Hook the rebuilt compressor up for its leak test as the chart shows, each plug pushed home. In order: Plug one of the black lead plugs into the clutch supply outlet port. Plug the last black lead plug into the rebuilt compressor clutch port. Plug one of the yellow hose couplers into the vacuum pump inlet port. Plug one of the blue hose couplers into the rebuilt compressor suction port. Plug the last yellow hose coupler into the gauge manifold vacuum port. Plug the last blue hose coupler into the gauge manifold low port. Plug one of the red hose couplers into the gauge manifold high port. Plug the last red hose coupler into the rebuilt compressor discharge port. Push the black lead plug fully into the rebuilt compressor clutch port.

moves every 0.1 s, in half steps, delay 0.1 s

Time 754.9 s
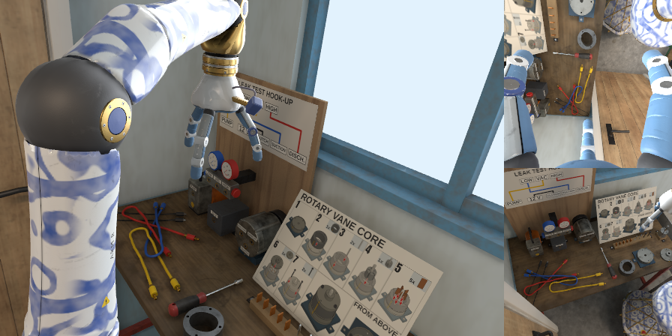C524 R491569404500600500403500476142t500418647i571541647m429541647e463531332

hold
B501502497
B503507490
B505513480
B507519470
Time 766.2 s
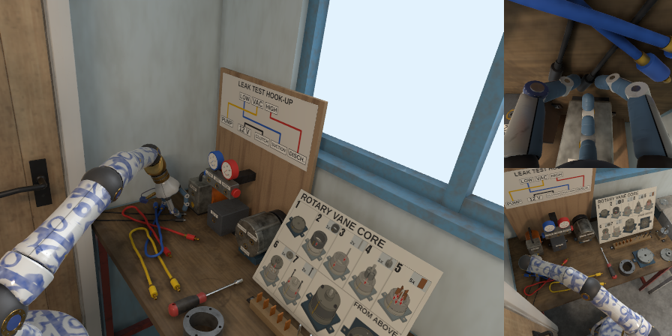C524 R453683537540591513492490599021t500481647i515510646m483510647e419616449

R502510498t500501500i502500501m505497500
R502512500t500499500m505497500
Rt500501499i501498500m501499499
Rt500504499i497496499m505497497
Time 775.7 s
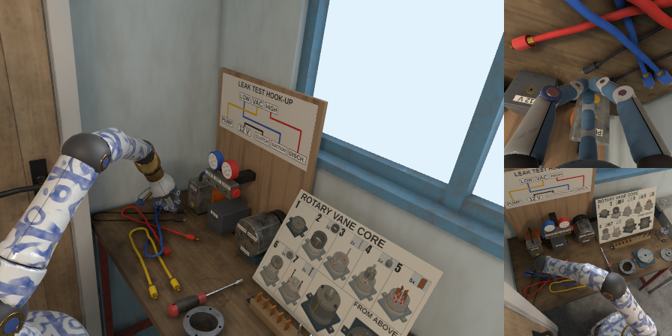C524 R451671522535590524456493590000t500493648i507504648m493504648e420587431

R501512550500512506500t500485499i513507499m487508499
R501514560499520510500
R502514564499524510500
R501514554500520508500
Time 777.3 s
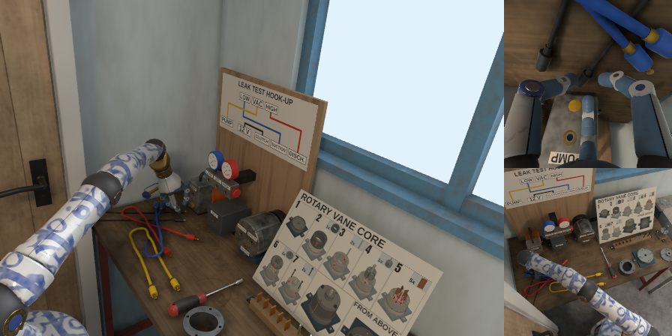C524 R451681542531594516480490597032t500476647i521512647m479512647e418621451

hold
R502504500
Ri502500501
hold
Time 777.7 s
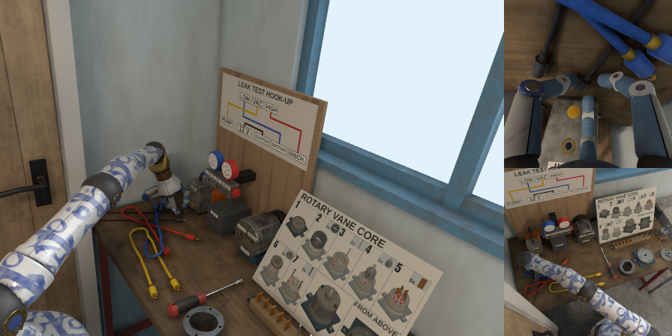C524 R451683542531594516480490597031t500476647i519512646m479512647e418622452

Rt500503500i500499501m503498500
R502504500t500505500i498498501m505497500
R502506498t500505500i497498501
R502508498t500505500i497498501m505497500
Rt500505500i498497501m505497500
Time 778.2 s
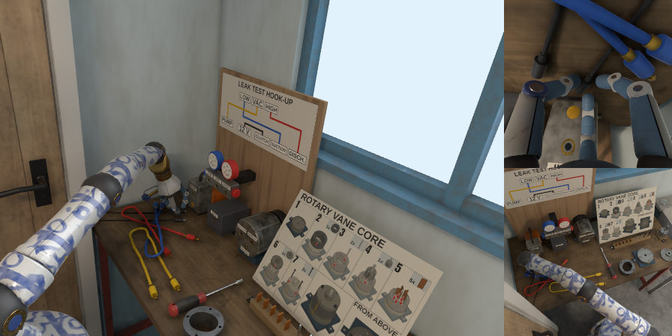C524 R451683542531594516480490597023t500480647i516511646m483510647e418621451

R502508500t500505500i498497501m505497500
Rt500499500i498497501m500499499
Rt500501499i501499500m503497498
Rt500504498i497497498m507495496
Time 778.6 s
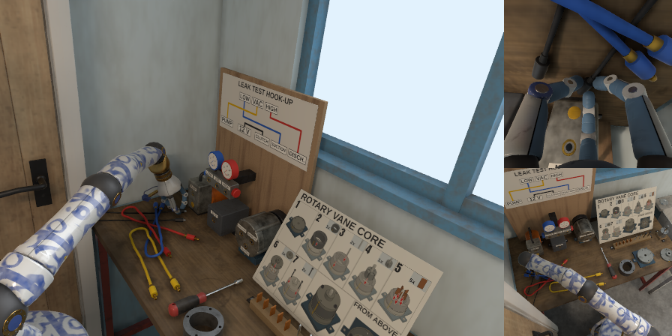C524 R451683541531594516480490598016t500484647i512509646m486509648e418621451

R498508494500502500500t500508497i495495496m510494495
R491508486500506500500i494495497m508494496
R485506481498512500500t500506498i495494497
R481506479498514500500i496492497m506492497
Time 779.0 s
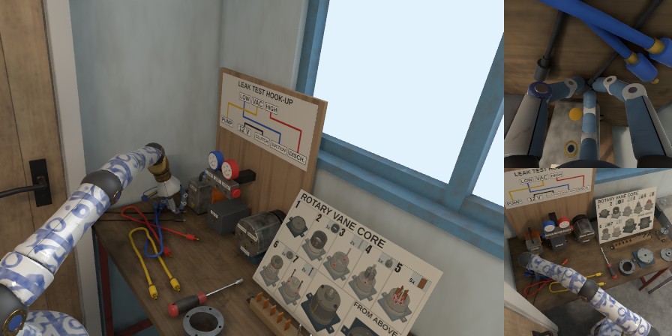C524 R451684540532593516482489598012t500486645i511510645m489509646e418618450

R485506479500512500500
R487506481500508502500i496494497m507493496
R491506488498504502500
R496506494
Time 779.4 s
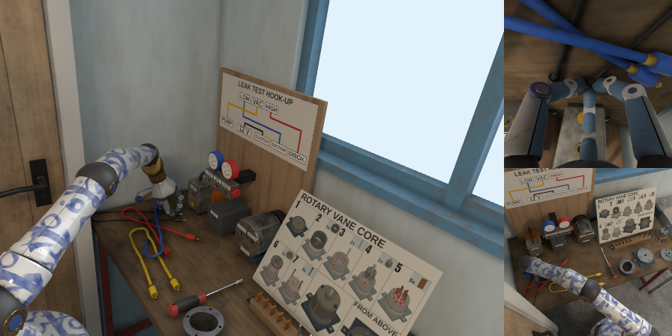C524 R448684536534593513491489599012t500486646i510510645m490509647e416612449

hold
hold
R498504500t500504499i497495498m505495497
R500502500t500501499i499498499m502498499
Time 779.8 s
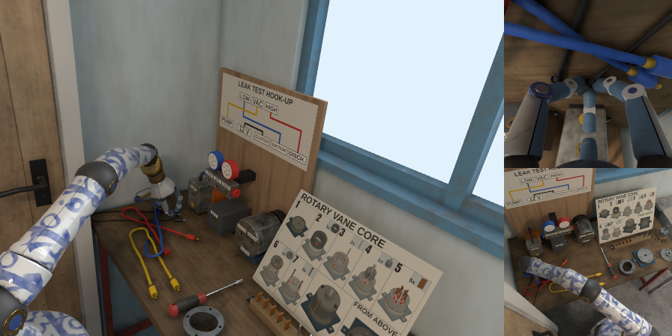C524 R447684536534593513491490599012t500486646i510510645m490509647e416612448

R502502500496502508500t500499500i501500500m499500500
R504500502495502516500t500499500i501501500m499501500
R506500504493502518500t500499500i502501500m498501500
R506500504493502518500t500498500i502501500m497501500
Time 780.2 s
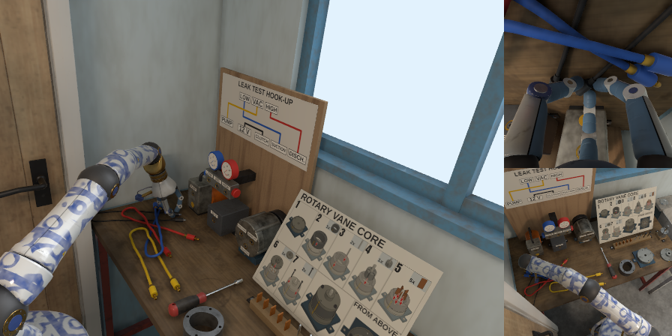C524 R447684536530595511492491599014t500485646i511511646m489509647e418616450

R504500502495502518500t500494500i506502500m492503500
R502502498497500510500t500491500i507502501m491503500e493566518
R502504498t500494500i506501501
R500504498m496501500
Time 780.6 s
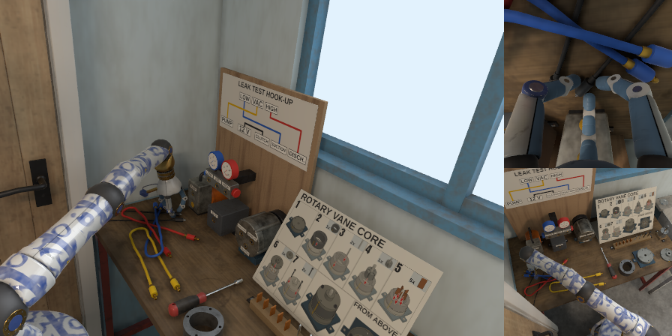C524 R448684536517598507494494600026t500478646i516512646m483512646e418630453

R500504498t500499501i505500501
hold
Rt500498501i506499501m500499500
Ri506499502
